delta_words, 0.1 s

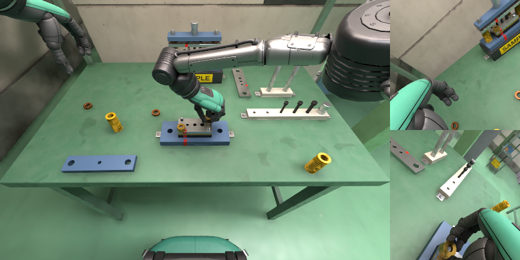R 43 389 358, 1 100 0, 99 -1 10, 12, tips 9 34 123, 24 63 126, 6 58 124, -10 43 56, -22 42 51. L -286 202 380, -1 100 -1, 0 -1 -100, 71, tips 15 -4 124, 24 -89 125, 6 -89 125, -10 -40 66, -21 -39 59. Base. Head 0 44. Camera 463, 0 78 62, 100 0 0

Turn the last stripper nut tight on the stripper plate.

R up 1 away 1 tipaway 0 open 1t500499500i500501500m500501500r500500500l501499500 L left 1 down 1 away 1 tipaway 0 close 1t500500500i500500500m500500500l500500499 B500500500
